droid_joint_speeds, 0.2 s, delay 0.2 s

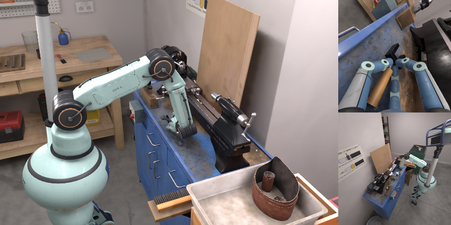R joints 3 58 103 89 66 -104, 495 201 869, 13 90 -41, 89 8 45, 7, tips 0 -13 146, 9 6 145, -10 6 145. Torso joints 312. Base. Camera -34 -1054 1755, 32 79 -52, 93 -37 0

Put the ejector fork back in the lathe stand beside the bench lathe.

[-0.25, 0.02, -0.09, 0.18, -0.09, 0.07, 0.97, 0.000, 0.000, 0.000, 0.002, 0.000, 0.007, 0.000, 0.000, 0.000, 0.000, 0.000, 0.000, 0.00]
